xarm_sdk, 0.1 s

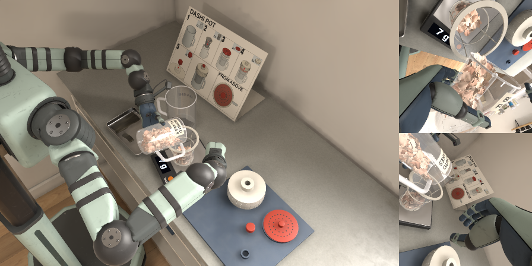R 352 -443 223, 22 14 -97, 81 52 26, 26, tips 13 20 105, 18 59 106, 3 59 106, -10 59 102. L 330 -256 215, -36 -92 13, 24 4 97, 80, tips 12 7 104, 18 -87 105, 3 -84 105, -11 -83 102. Base. Camera -142 -815 1130, 47 40 -78, 65 -76 0
right.set_servo_cartesian([351.7, -443.4, 223.3, 165.0, 0.0, 122.8])
right.set_gripper_position(272)
right.move_thumb(12.7, 20.3, 104.7)
right.move_index(17.5, 58.8, 105.6)
right.move_middle(3.2, 58.7, 105.5)
right.move_ring(-10.0, 58.7, 102.1)
left.set_servo_cartesian([329.7, -256.3, 215.2, 82.6, 12.3, -23.1])
left.set_gripper_position(841)
left.move_thumb(12.4, 6.9, 104.3)
left.move_index(17.9, -86.6, 105.1)
left.move_middle(3.0, -84.2, 105.4)
left.move_ring(-10.9, -83.0, 101.9)
base.move(0.0, 0.0, 0.0)

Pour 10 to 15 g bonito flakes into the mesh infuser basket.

right.set_gripper_position(275)
right.move_thumb(12.8, 20.0, 104.8)
right.move_index(17.5, 58.9, 105.8)
right.move_middle(3.2, 58.8, 105.7)
right.move_ring(-10.1, 58.9, 102.1)
left.set_servo_cartesian([321.8, -255.1, 214.7, 82.5, 12.3, -23.1])
left.set_gripper_position(684)
left.move_thumb(13.1, -26.0, 106.3)
left.move_index(17.6, -70.4, 108.5)
left.move_middle(3.3, -73.1, 105.4)
left.move_ring(-10.8, -78.3, 102.8)
